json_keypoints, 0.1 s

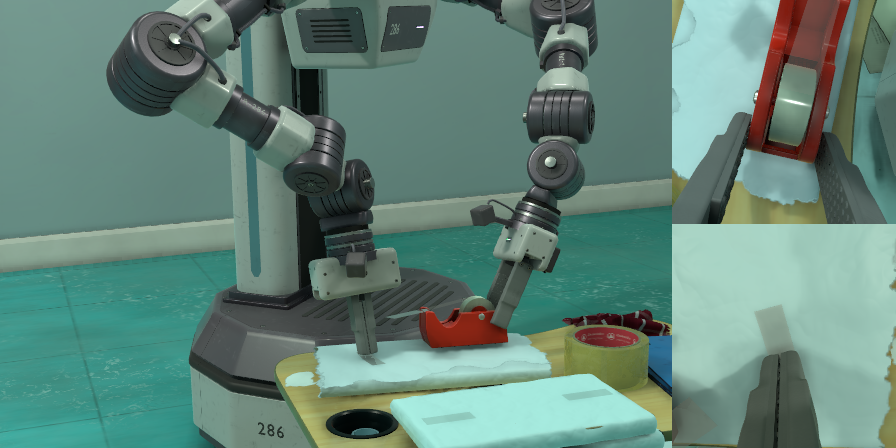R 223 -384 292, 22 -13 -97, -71 -70 -7, 0. L 352 -258 319, -27 -39 -88, -55 81 -19, 46. Camera 750 -1518 737, -44 87 -21, 90 44 -3
{"right": {"points": [197.2, -368.9, 408.1, 230.5, -377.4, 292.7, 216.3, -391.5, 291.4]}, "left": {"points": [384.2, -211.0, 424.3, 333.4, -231.1, 312.5, 369.9, -284.9, 325.2]}}

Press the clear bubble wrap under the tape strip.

{"right": {"points": [206.0, -377.7, 410.2, 239.5, -386.2, 294.8, 225.3, -400.2, 293.4]}, "left": {"points": [384.0, -210.8, 424.3, 337.8, -237.4, 313.8, 365.6, -278.4, 323.6]}}
